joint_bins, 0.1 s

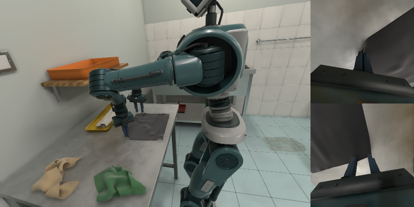R joints 76 40 -102 91 78 -68 -35, 470 -198 855, 1 1 -100, 100 -2 1, 32. L joints 86 10 -123 79 92 -57 24, 464 41 833, 0 0 -100, -71 -70 -1, 2. Torso joints 466. Base. Camera 64 645 1330, 29 -86 -42, -96 -27 -10

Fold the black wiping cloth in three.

128 128 128 128 128 128 128 74 128 128 128 128 128 128 128 0 128 128 128 128
